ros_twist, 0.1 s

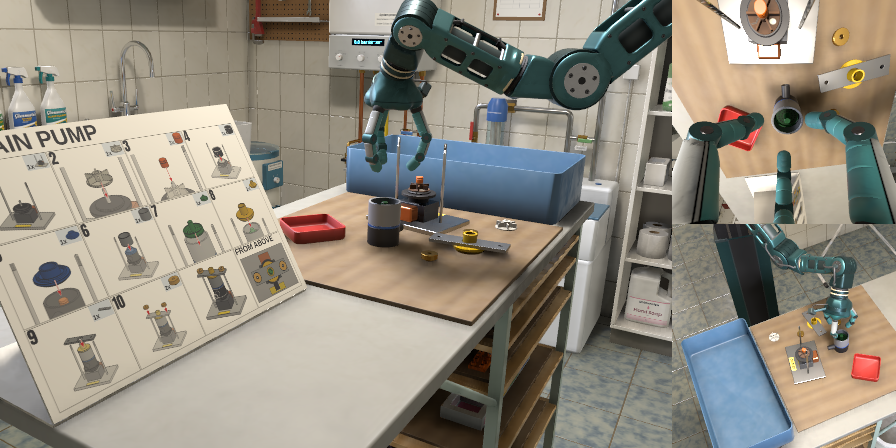R 518 299 155, 1 1 -100, -89 46 0, 56, tips 0 -36 152, 32 19 153, -32 18 153. Base. Camera -196 1160 371, 67 -68 -29, -71 -70 2

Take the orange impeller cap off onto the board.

twist: {linear: {x: 0.049, y: -0.200, z: 0.113}, angular: {x: 0.00, y: 0.00, z: 0.00}}
gripper: {position: 0.036}
thumb: {thumb_x: 0.000, thumb_y: 0.039, thumb_z: 0.000}
index: {index_x: -0.034, index_y: -0.020, index_z: 0.000}
middle: {middle_x: 0.039, middle_y: -0.019, middle_z: 0.000}
cmd_vel: {linear: {x: 0.000, y: 0.000}, angular: {z: 0.00}}
